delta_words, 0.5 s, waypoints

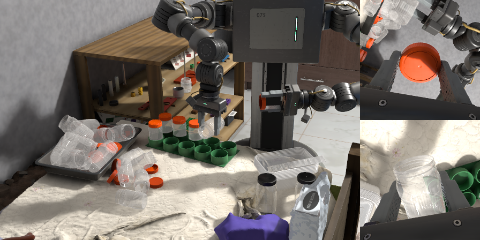R 69 724 1401, -2 100 -1, -80 -1 61, 53. L 268 655 1464, -100 0 -4, 1 -96 -27, 54. Base. Camera 923, -2 44 90, 100 5 0

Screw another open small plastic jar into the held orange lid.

R right 57 up 60 away 53 tipaway 1 ccw 22 tipright 1 close 10 L right 0 close 10 B500500500
